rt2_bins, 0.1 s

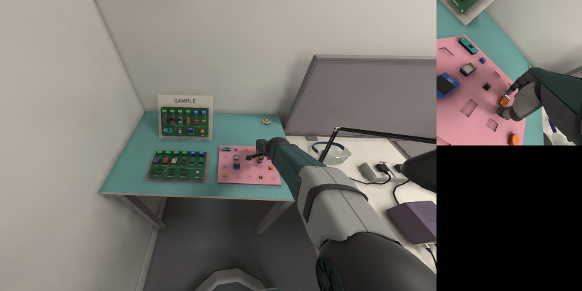R 186 652 27, 5 1 -100, 15 99 2, 22, tips 15 21 124, 15 73 126, 7 43 74. Base. Head 83 49. Camera -51 250 605, 7 65 -76, 99 -11 0

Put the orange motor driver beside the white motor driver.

0 128 128 128 128 128 128 211 128 131 127 128 123 127 128 128 128 128 128 128 128 128
